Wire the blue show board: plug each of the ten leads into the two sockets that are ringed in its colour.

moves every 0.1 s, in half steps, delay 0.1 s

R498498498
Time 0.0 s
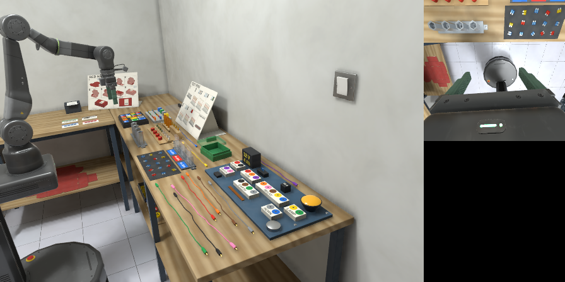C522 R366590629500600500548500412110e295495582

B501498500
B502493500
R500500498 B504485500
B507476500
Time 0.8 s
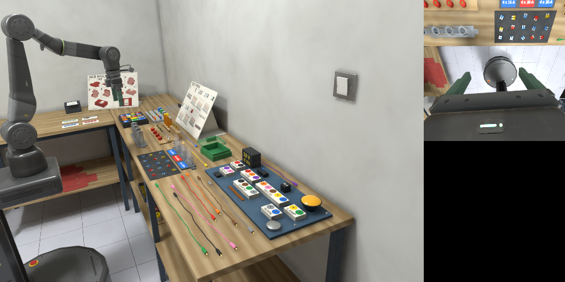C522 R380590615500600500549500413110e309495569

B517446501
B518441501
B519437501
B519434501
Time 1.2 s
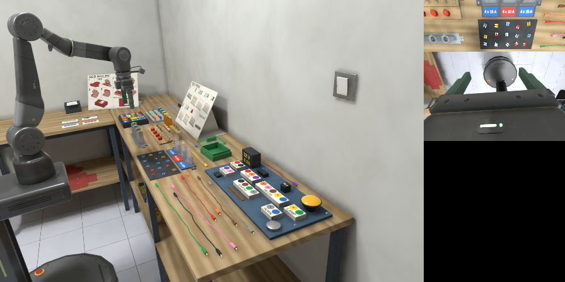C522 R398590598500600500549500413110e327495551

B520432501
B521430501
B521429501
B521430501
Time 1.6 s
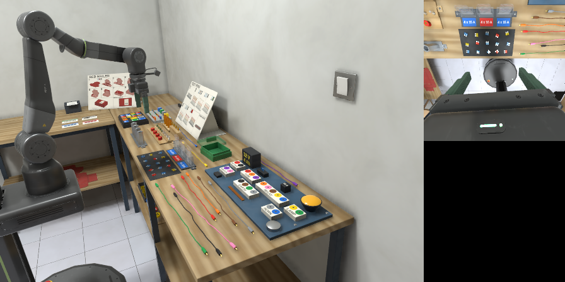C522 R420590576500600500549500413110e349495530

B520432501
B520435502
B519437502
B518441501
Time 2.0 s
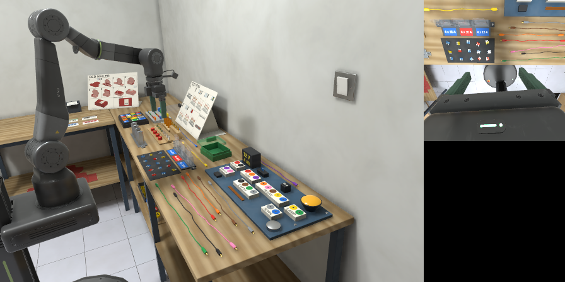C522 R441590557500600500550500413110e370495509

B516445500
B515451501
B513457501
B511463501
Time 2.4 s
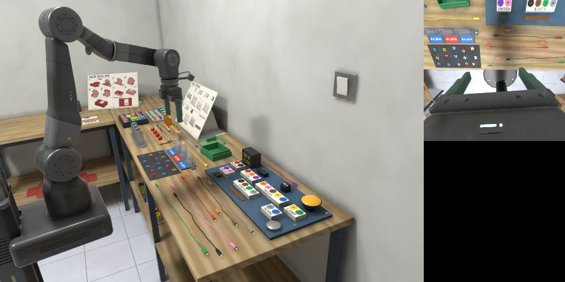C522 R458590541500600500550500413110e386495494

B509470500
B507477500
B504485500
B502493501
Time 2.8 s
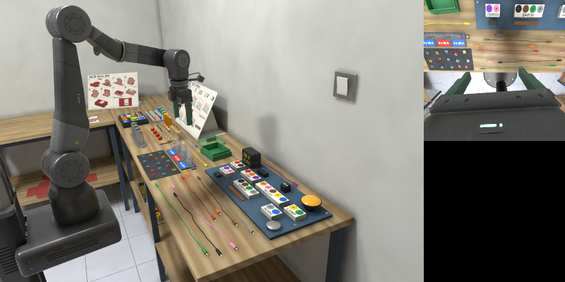C522 R465590534500600500550500413110e394495487

hold
hold
hold
hold
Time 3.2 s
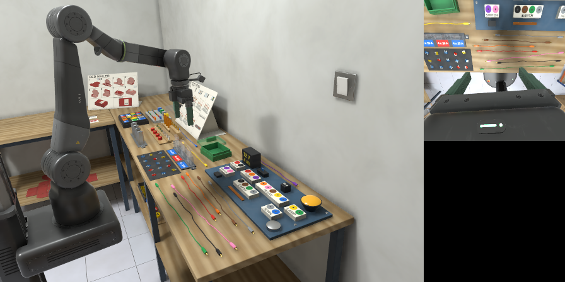C522 R465590534500600500550500413110e394495486

hold
R498504498
R498512500e500514500
R498526500e500528500
R498538498e500540500
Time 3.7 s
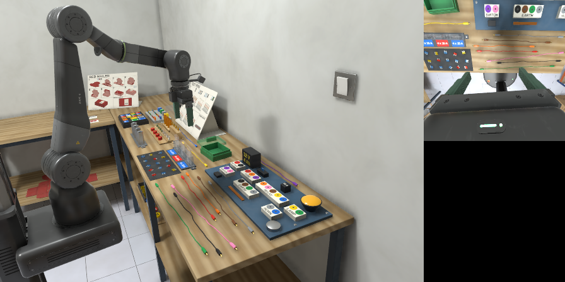C522 R465592534500600500550500413110e395498486

R500546498e502542500
R500552498e503544503
R498548500e502542502
R498542500e500542500
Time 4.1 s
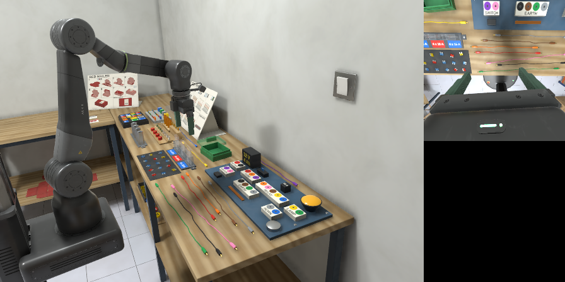C522 R465603534500600500550500413110e395507487

R498538500e500542500
R498538498e498542498
R498538498e498542498
R498540498e500542500
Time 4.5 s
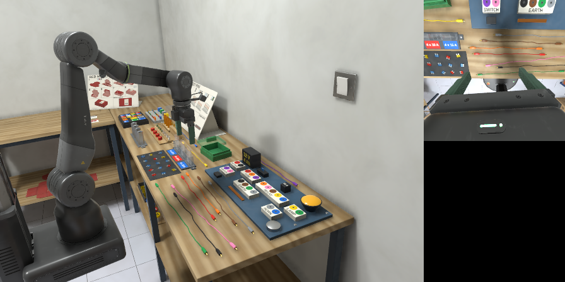C522 R465612534500600500550500413110e395516487

R500540500e500542500
R498544500e500542500
R498542498e500542500
R498540498e500542500
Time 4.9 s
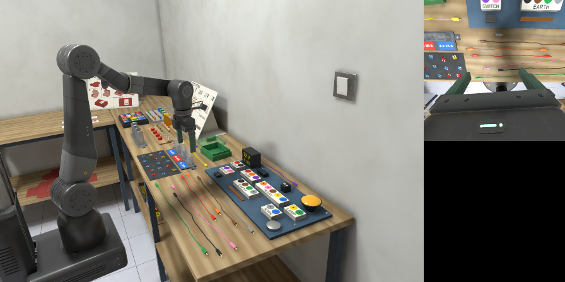C522 R465621534500600500550500413110e395525487

R500538498e500542500
R500540500e500542500
R498536500e498542498
R498526500e495540495
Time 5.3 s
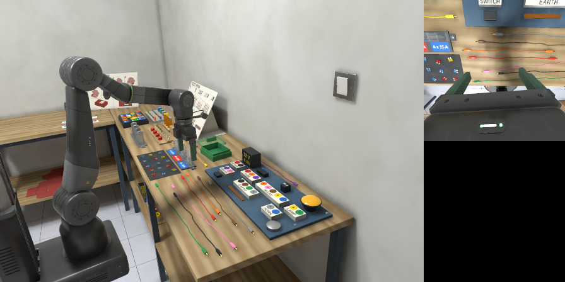C522 R465630534500600500550500413110e395534487

R498512498
hold
hold
hold
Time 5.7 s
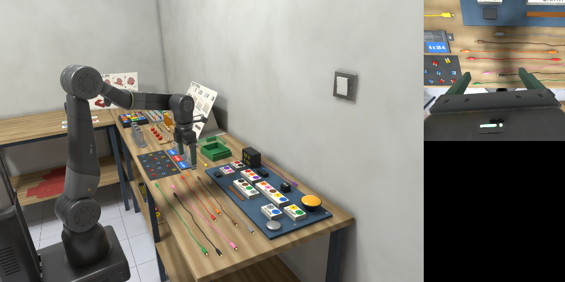C522 R465632534500600500550500413110e394537486

hold
R502498498500502500460
R519488498501510496460
R540476494503522495460
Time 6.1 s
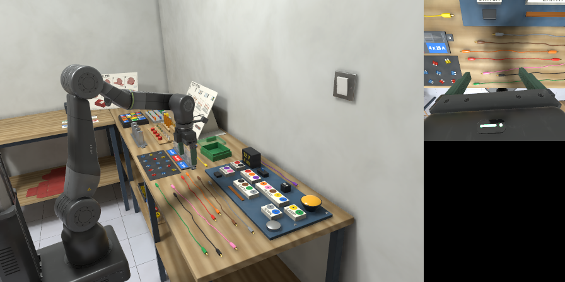C522 R467631534501600500547500412096e395537486

R563460491504536491460
R581450487504546489460
R586446488503548486460
R585450487503546486465
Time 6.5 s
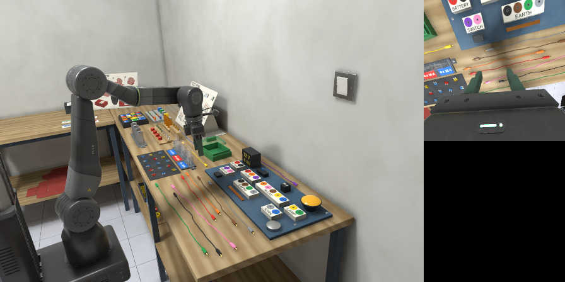C522 R483621531509600501519500402034e400538487

R572456489501540488500
R559464490500532490500
R542472493500524492500
R529480496501518494500
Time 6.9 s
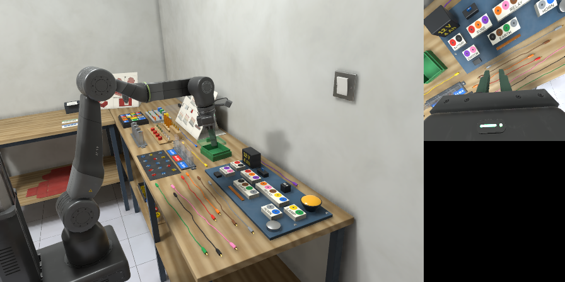C522 R496614530516599499494500400021e405540489

R515488497
hold
hold
hold
R498498500
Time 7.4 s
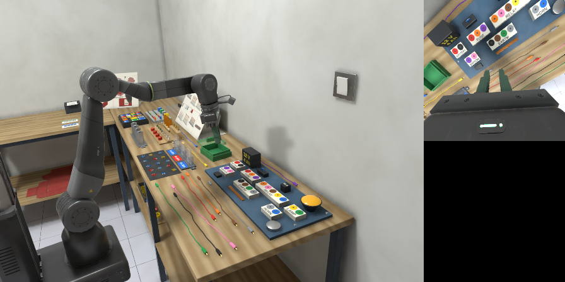C522 R498612529517599499490500401021e406541490

R496500499500502500500
R482510498501510506500
R462522498501522515500
R442534496505536526500
R424546494509544533500
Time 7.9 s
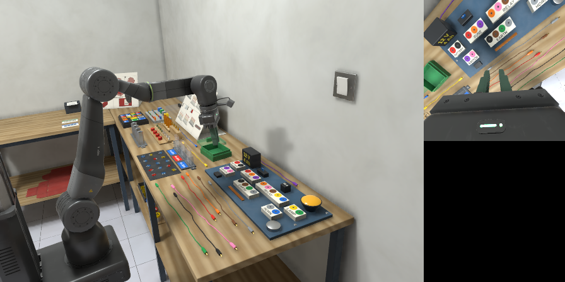C522 R493616529509600498479500402021e406541490

R417550495515548536500
R415550494517550536500
R417550495519550535500
R417552495524550532500
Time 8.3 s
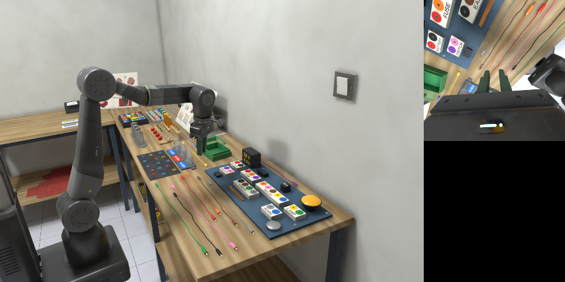C522 R476627528485598509446500416021e404539486

R420554493528546531500
R424558494532542531500
R435564496538532533500
R447566497542522532500
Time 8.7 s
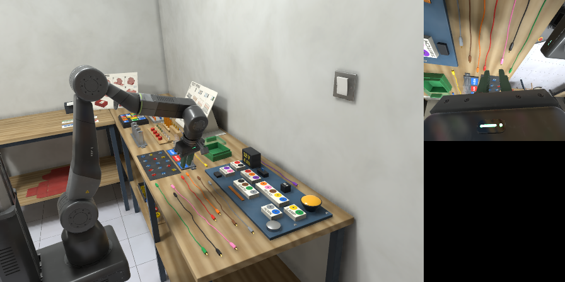C522 R459639527470588537421500438021e402538481

R464560496539512529500
R474550498532504523500
R482538500525502518500
R488526499518500512500
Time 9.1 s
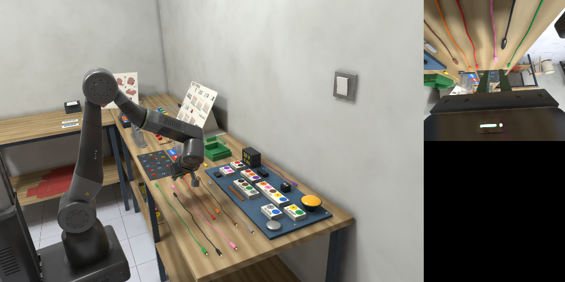C522 R452651527459568561417499445021e415542481

R494512499511500506500
R496504499
hold
hold
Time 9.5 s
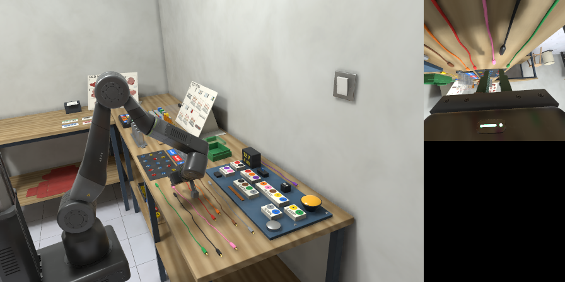C522 R451654527456562566416500445021e419544481

hold
hold
R498498500
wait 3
R489514512502502500500
R482528525505502503500
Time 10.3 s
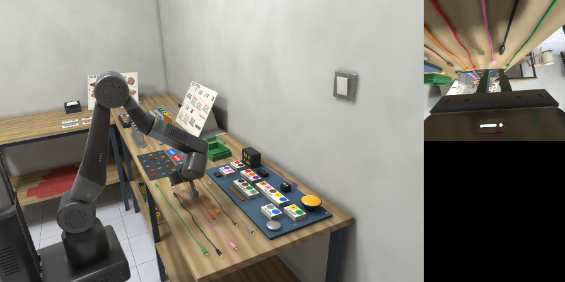C522 R451654527457562566416500445021e419544481

R482532529505502503500
R484528525504502501500
R486524519502502500500
R488520516502502500500
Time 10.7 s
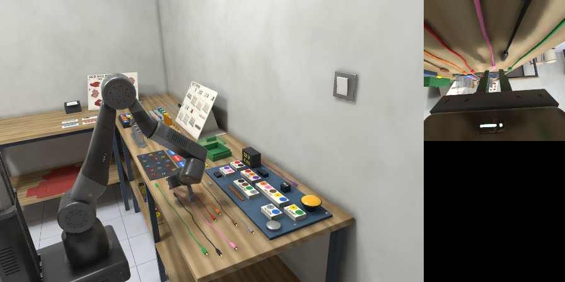C522 R447660533457559568416500446021e423547485

R492514510
R492510509
hold
hold
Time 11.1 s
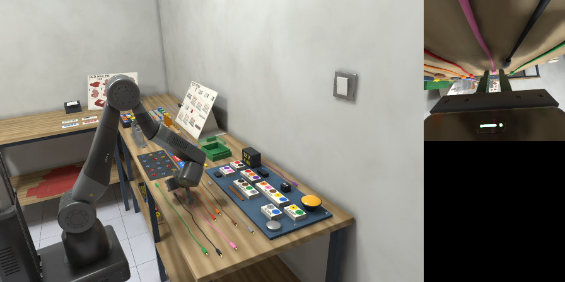C522 R446663535457558569415500447021e425548486

R498500500500500500480
hold
hold
hold
R500498500498500500500
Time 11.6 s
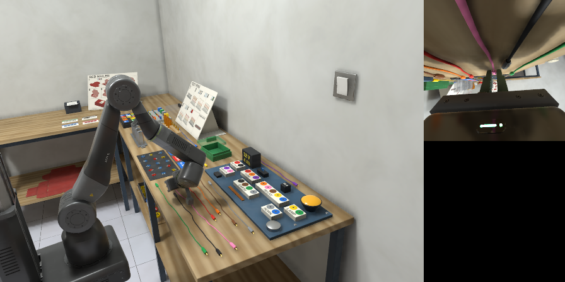C522 R446663535457558569415500447010e425548486

R502484498489498494500
R509466496477494485500
R527448489465484474500
R547440481458474467500
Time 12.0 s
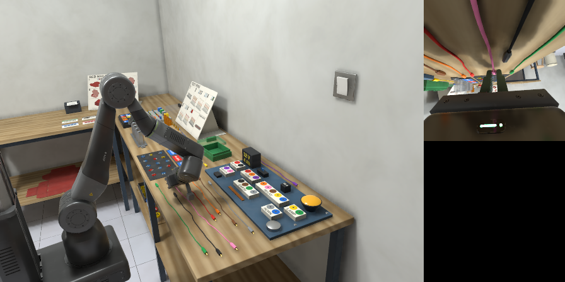C522 R447659534459569560417500444010e414543486

R569444474458464465500
R584452469463458463500
R593458467467454464500
R593460465471452463500
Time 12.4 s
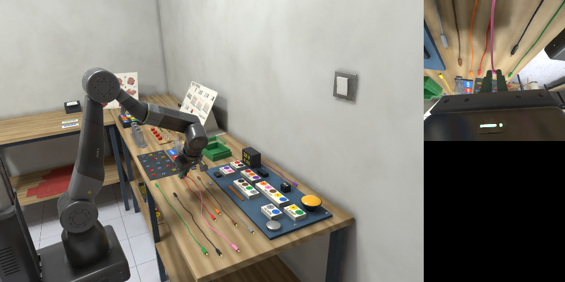C522 R463647529469591527435501424010e409541488

R594462463476450460500
R596462463479450457500
R596462463483450455500
R596462463487450454500
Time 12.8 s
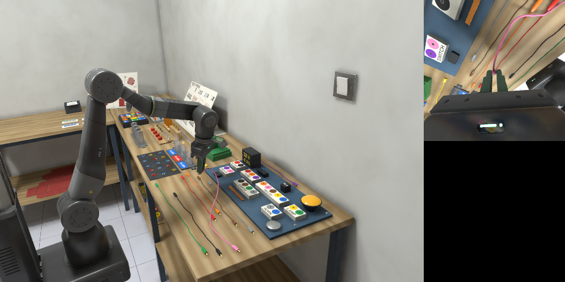C522 R483639522492600503466500406010e410542489

R594462461492450453500
R594462461496450454500
R596462461500450453500
R598466462504450454500
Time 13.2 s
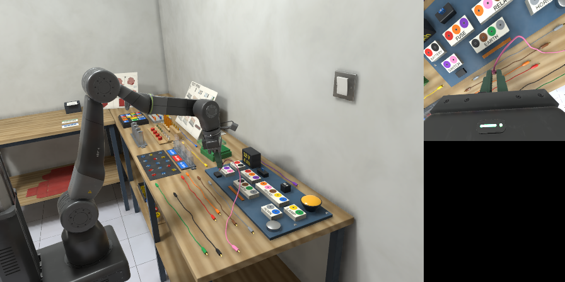C522 R504631514524597501502501400010e408540485

R601476466508452455500
R605494475509456459500
R596524490508468471500
R581550505506480483500
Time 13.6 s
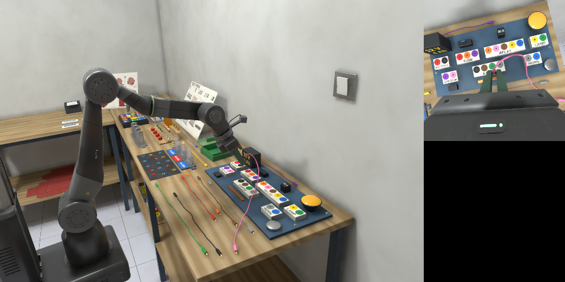C522 R525627508549585518535500406010e415542482

R565562514504490491500
R550562517
R536558514
R528550512500500498500
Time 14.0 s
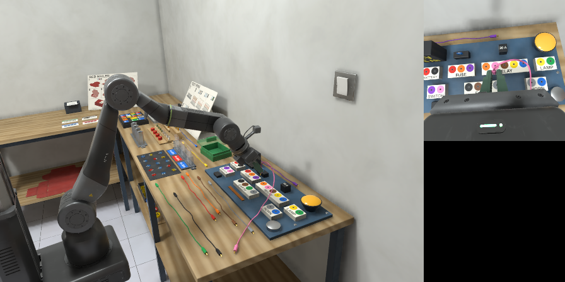C522 R538640511552582524541500409010e428549486

R521542509
R517536508
R511526506
R507518504
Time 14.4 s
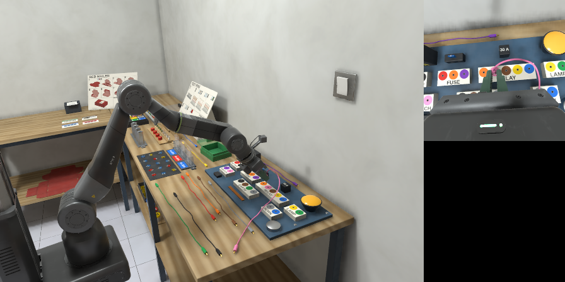C522 R543649513552582524541500409010e434554488

R502508502
R500502500
hold
hold
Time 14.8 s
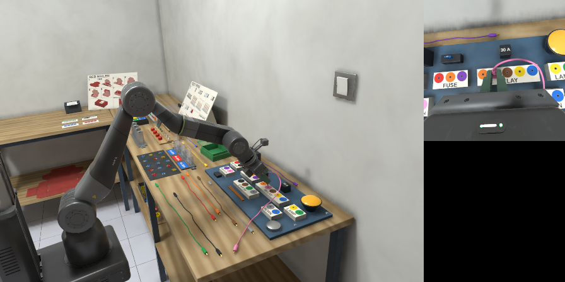C522 R544651514553582524541500409010e435554489

hold
R498500500
R498502500
R498506500
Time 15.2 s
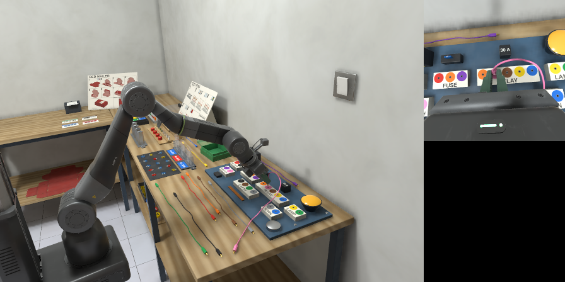C522 R544651514552582524541500409010e435554489

R498510500
R498512500
R498514500
R500520500
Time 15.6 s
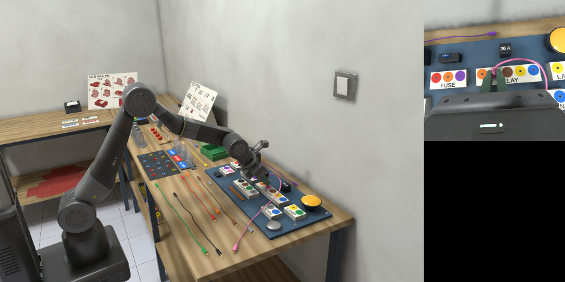C522 R544653514553582524541500409010e436555489

R500528500
R500532500
R498530500
R498522500
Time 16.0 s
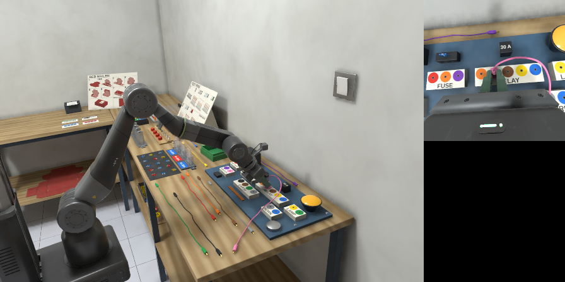C522 R544655514554580524541500409010e437556489

R498514500
R498504500
R498502500
hold
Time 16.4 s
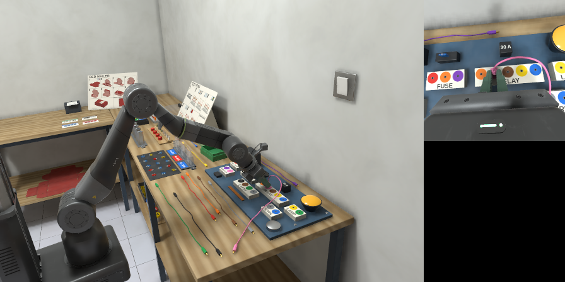C522 R544655514553581524541500409010e437556489

hold
hold
hold
hold
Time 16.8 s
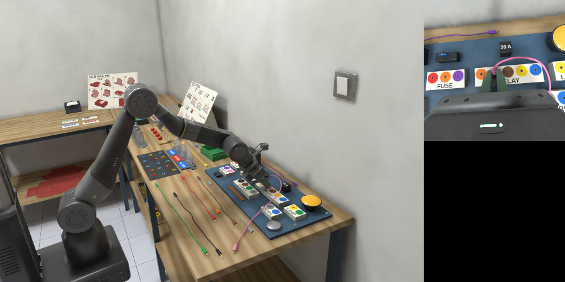C522 R544655514553581524541500409010e437556489

R498502500500500502510
hold
hold
hold
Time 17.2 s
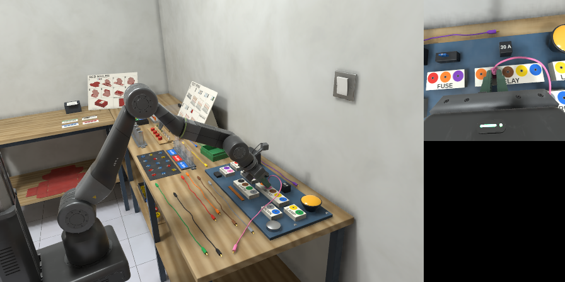C522 R544655514553582524541500409010e437556489

hold
hold
hold
hold
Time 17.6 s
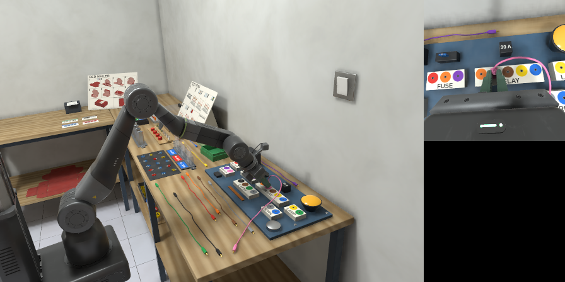C522 R544656514553582524541500409018e437556489

R498498500
R487480495
R471458490
R453428480497500503500
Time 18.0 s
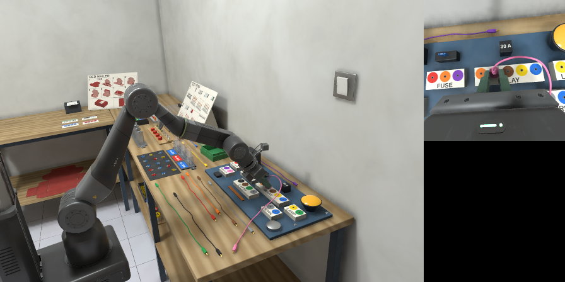C522 R543654513552582524541500409020e434553488

R438410473494498511500
R431404459490494518500
R429412442486486528500
R437440421479474539500
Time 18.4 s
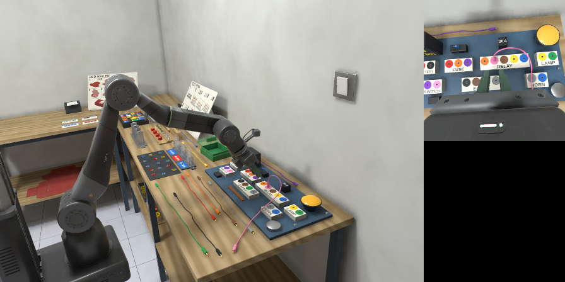C522 R530635506544587521544500410020e420544482

R449474405474464544500
R461502397468456544500
R467514395465452542500
R469522395461452539500
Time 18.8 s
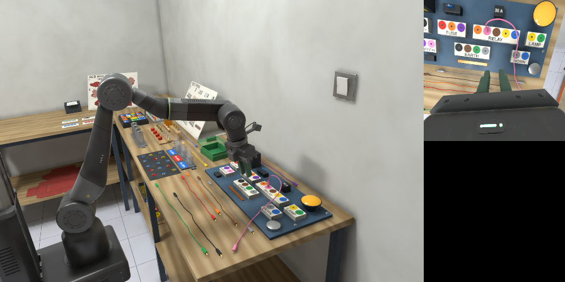C522 R520631486512599509566499425020e426547478

R469524395458454536500
R469524397454454533500
R471528398451456528500
R473540406447462526500
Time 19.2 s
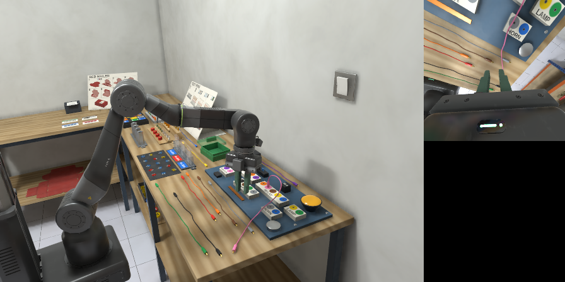C522 R514636464488597479587500452020e433551478

R476550419446470523500
R481556437448480522500
R485556454453490517500
R490548469463496510500
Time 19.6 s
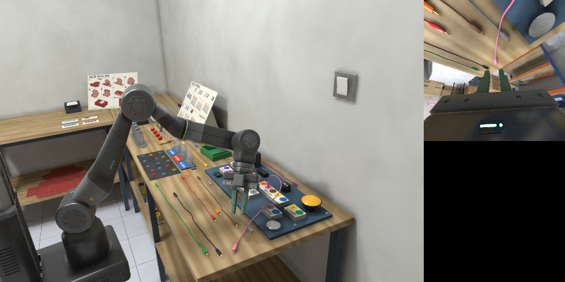C522 R510646449481580443595501469020e441557481

R492536480472498508500
R494520489483498504500
R497508495
hold
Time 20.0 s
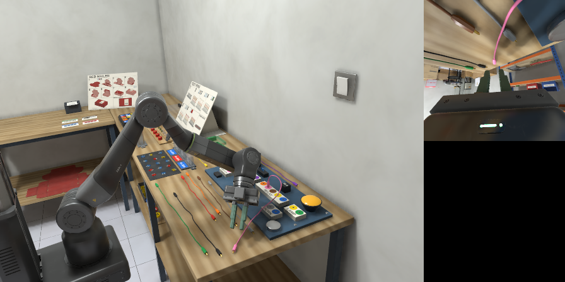C522 R509653445478567430595500470020e446562483

hold
R492514488498500502500
R487532475496500501500
R488536471496500501500
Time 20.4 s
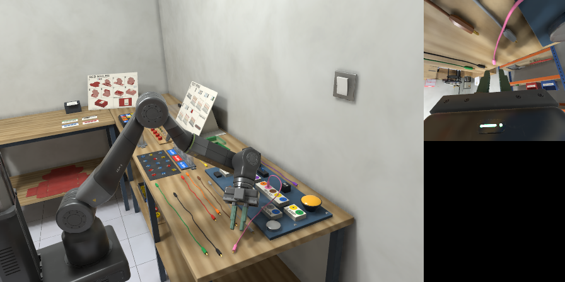C522 R508655443478567429595500470020e448563482

R491530476
R492524482498500502500
R491520484
R494516489
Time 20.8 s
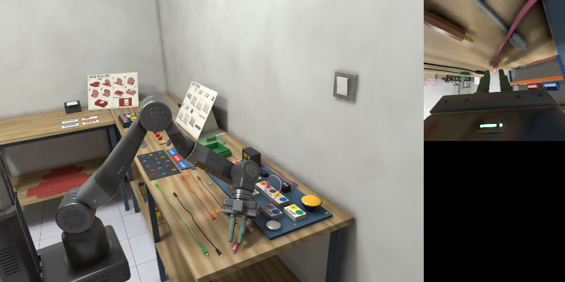C522 R506662438477565427595501470020e450565480

R495510493
R497504497
hold
hold
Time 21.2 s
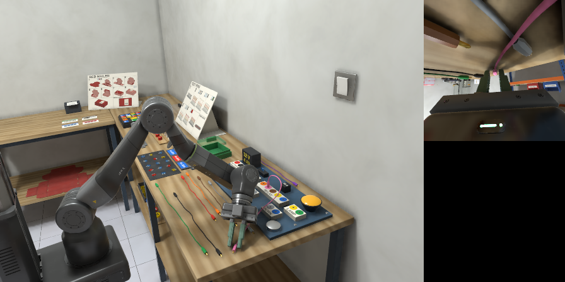C522 R506664437477565427595500470020e451565480

R498502500500500500480
hold
hold
R496502499
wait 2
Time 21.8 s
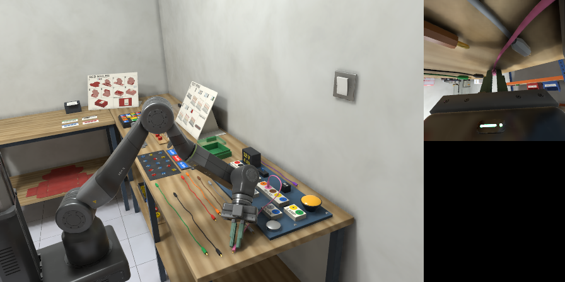C522 R506664437477565427596500470010e451566480

R495492503507502497500
R494474511520502494500
R491452533537504488500
R489436563555506481500
